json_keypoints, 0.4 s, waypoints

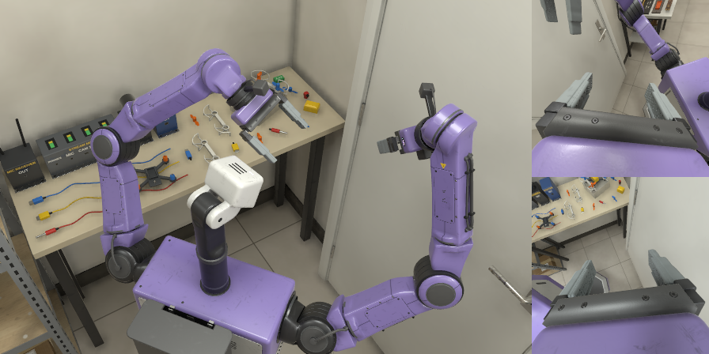R 410 -304 508, 54 35 -77, 62 -78 8, 94. L 307 -64 512, -6 -78 -63, -86 36 -36, 94. Base. Camera -471 -308 1318, 62 23 -75, 37 -93 2
{"right": {"points": [345.7, -346.1, 600.3, 374.9, -259.9, 503.5, 446.0, -348.4, 513.2]}, "left": {"points": [314.7, 29.2, 587.0, 258.4, -43.4, 491.0, 356.2, -84.7, 532.6]}, "base": [0.0, 0.0, 0.000]}

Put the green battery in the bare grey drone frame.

{"right": {"points": [344.8, -345.3, 599.9, 374.4, -259.6, 502.9, 445.2, -348.4, 513.0]}, "left": {"points": [311.6, 29.4, 587.9, 256.3, -43.6, 491.6, 354.1, -84.3, 533.9]}, "base": [50.5, -2.0, -0.080]}
